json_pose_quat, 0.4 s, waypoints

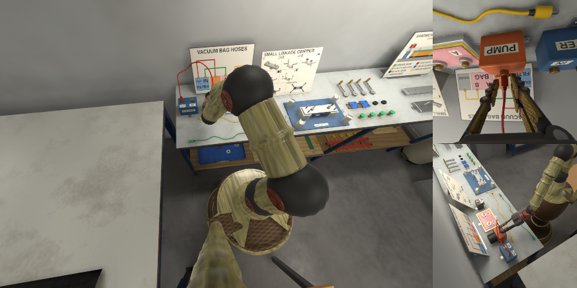R 682 14 131, 82 -26 -51, 30 95 -1, 30. Camera 35 175 867, 40 -12 -91, -28 -96 0
{"arm": {"position": [0.682, 0.014, 0.131], "rotation": [0.489, 0.130, 0.859, -0.078], "gripper": 0.030}}

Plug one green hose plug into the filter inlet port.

{"arm": {"position": [0.621, 0.041, 0.159], "rotation": [0.421, 0.243, 0.874, 0.012]}}
